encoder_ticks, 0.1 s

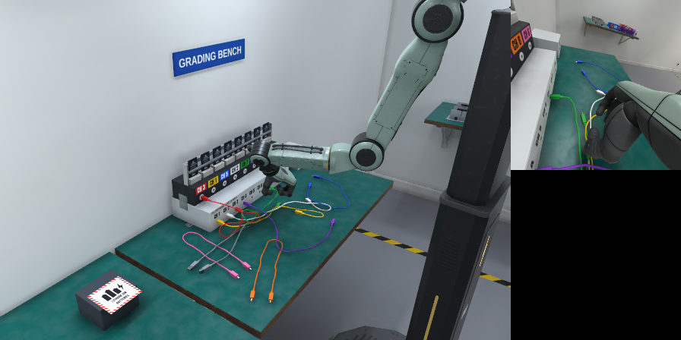R joints -23 11 75 -32 -101 141, 530 49 77, 28 -3 -96, -41 -91 -9, 16, tips 23 32 129, 23 81 131, 8 52 89, -13 49 80. Torso joints 838. Base. Camera -301 1133 860, 58 -68 -45, -75 -66 2
1788,2177,2904,1684,898,3652,16,23,32,129,23,81,131,8,52,89,-13,49,80,838,0,0,2048

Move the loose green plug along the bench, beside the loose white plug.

1797,2212,2811,1675,872,3746,16,23,32,129,23,80,131,8,52,89,-13,48,79,838,0,0,2048
